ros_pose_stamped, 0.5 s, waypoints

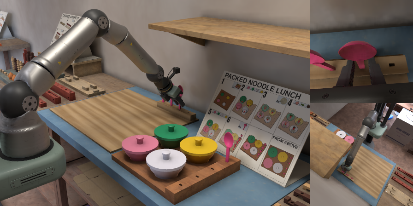R 779 100 66, 64 0 -77, 1 -100 0, 24. Base. Camera -238 -1023 650, 57 74 -36, 79 -62 -2
pose: {position: {x: 0.7787, y: 0.1001, z: 0.0659}, orientation: {x: -0.940, y: -0.004, z: -0.341, w: 0.001}}
gripper: {position: 0.0244}
base: {forward: 0.0000, left: 0.0000, turn_left: 0.000}

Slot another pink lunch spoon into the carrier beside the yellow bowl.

pose: {position: {x: 0.7787, y: 0.1000, z: 0.0660}, orientation: {x: -0.940, y: -0.004, z: -0.341, w: 0.001}}
gripper: {position: 0.0004}
base: {forward: 0.0000, left: -0.0001, turn_left: 0.000}
